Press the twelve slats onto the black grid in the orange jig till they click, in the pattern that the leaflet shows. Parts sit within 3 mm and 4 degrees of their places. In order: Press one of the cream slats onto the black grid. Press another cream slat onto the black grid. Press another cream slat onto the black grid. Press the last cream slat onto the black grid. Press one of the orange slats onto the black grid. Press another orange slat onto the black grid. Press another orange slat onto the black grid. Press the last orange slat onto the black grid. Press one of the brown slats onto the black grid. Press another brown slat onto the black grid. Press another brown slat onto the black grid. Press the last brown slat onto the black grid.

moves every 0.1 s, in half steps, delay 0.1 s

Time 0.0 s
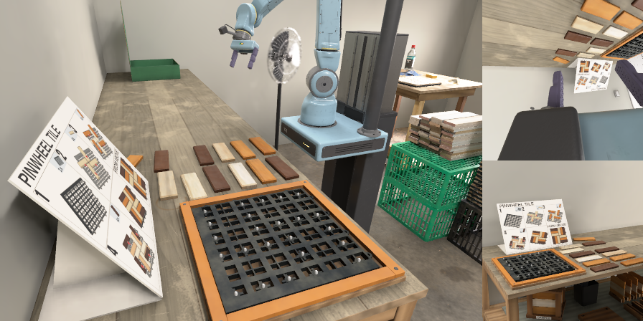C526 R494543546469585457579497438072e579458563

hold
B500504500
B500513500
B500526500
B500539500
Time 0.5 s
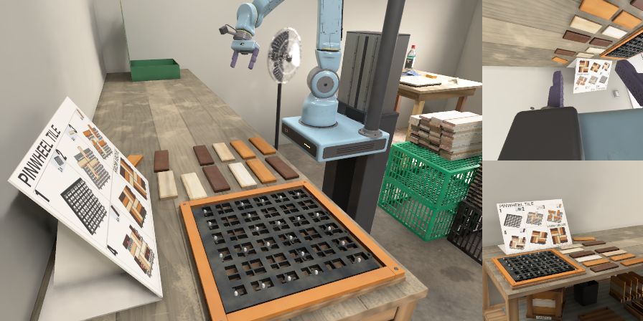C526 R495543543469585457579497439072e580458560

B500549499
B500556499
B500560499
B500561500
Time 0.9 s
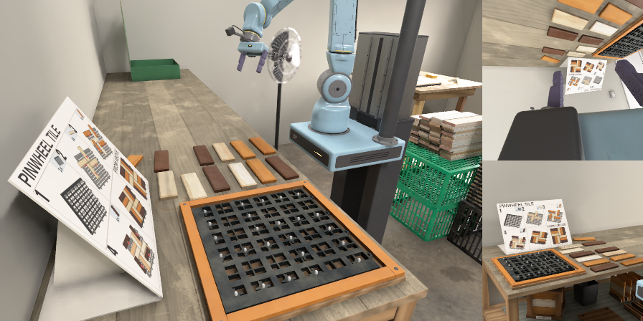C526 R502543523469585457579497438072e586458542

B500559500
B500554499
B500547499
B500537500
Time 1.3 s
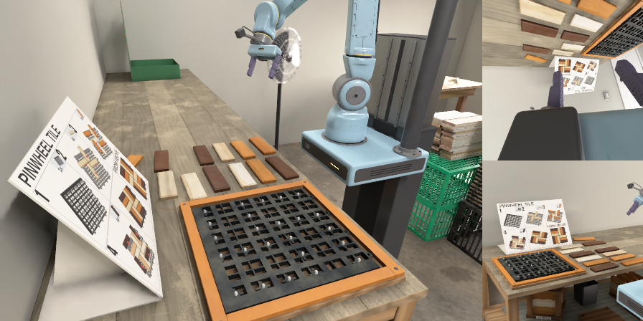C526 R510543499469585457579498438072e595458517

B500525500
B500512500
hold
hold
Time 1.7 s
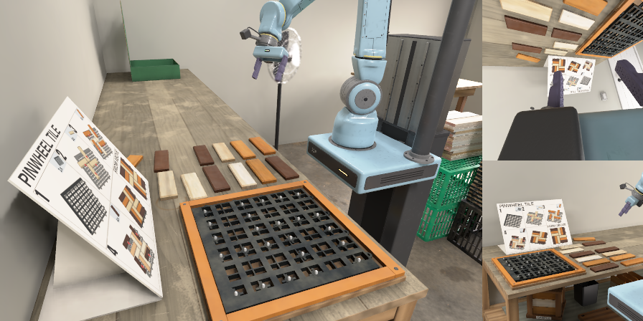C526 R513543490469585457579498438072e598458506

hold
hold
hold
R494508498505492496500
R486518495513482492500
